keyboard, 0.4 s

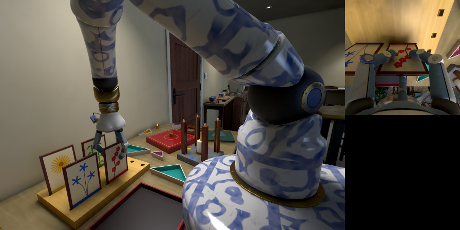R -207 245 490, 0 100 0, 86 0 51, 36, tips 0 -26 147, 22 13 146, -23 14 147. Base. Camera 364, -1 23 97, 100 3 0

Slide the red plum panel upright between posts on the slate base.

> x13 thumb 0 7 0 index -6 -3 0 middle 6 -4 -1
